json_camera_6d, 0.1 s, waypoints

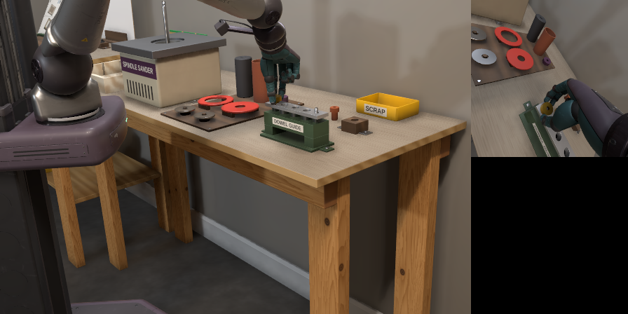R 91 -140 1316, 6 94 34, 33 -35 88, 25, tips 15 26 125, 24 66 126, 7 66 126, -10 40 66, -21 39 60. Base. Camera 421, -6 -94 -34
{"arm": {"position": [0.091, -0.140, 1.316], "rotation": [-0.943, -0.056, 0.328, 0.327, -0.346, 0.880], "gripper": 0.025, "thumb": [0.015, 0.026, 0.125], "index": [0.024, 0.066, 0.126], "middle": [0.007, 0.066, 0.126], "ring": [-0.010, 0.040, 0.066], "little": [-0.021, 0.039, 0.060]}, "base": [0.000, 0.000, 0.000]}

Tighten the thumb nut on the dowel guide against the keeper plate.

{"arm": {"position": [0.091, -0.140, 1.315], "rotation": [-0.947, -0.048, 0.318, 0.314, -0.347, 0.884], "gripper": 0.008, "thumb": [0.018, 0.055, 0.114], "index": [0.021, 0.051, 0.121], "middle": [0.006, 0.055, 0.120], "ring": [-0.010, 0.040, 0.060], "little": [-0.020, 0.040, 0.055]}, "base": [0.000, 0.000, 0.000]}
